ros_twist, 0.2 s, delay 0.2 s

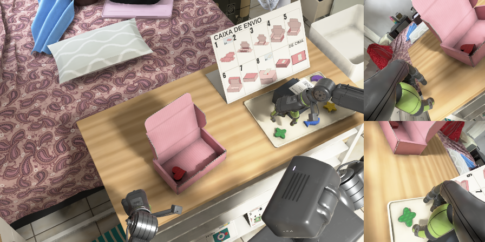R 400 -385 87, 0 0 -100, 81 58 0, 34, tips 15 12 125, 14 80 125, 6 43 74, -10 40 66, -21 39 59. L 431 229 135, 13 -5 -99, -94 31 -14, 18, tips 15 -24 124, 15 -70 126, 7 -43 74, -10 -40 66, -21 -40 59. Base. Camera -99 410 1347, 48 -33 -81, -62 -78 -5

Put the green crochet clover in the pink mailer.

right_twist: {linear: {x: -0.007, y: 0.003, z: -0.123}, angular: {x: 0.00, y: 0.00, z: 0.00}}
right_gripper: {position: 0.023}
right_thumb: {thumb_x: 0.005, thumb_y: 0.000, thumb_z: 0.000}
right_index: {index_x: 0.001, index_y: -0.003, index_z: 0.000}
right_middle: {middle_x: 0.000, middle_y: 0.002, middle_z: 0.003}
right_ring: {ring_x: 0.000, ring_y: 0.000, ring_z: -0.004}
right_little: {little_x: -0.002, little_y: 0.000, little_z: 0.002}
left_twist: {linear: {x: 0.000, y: 0.000, z: 0.000}, angular: {x: 0.00, y: 0.00, z: 0.00}}
left_gripper: {position: 0.018}
left_thumb: {thumb_x: 0.000, thumb_y: 0.000, thumb_z: 0.000}
left_index: {index_x: 0.000, index_y: 0.000, index_z: 0.000}
left_middle: {middle_x: 0.000, middle_y: 0.000, middle_z: 0.000}
left_ring: {ring_x: 0.000, ring_y: 0.000, ring_z: 0.000}
left_little: {little_x: 0.000, little_y: 0.000, little_z: 0.000}
cmd_vel: {linear: {x: 0.000, y: 0.000}, angular: {z: 0.00}}
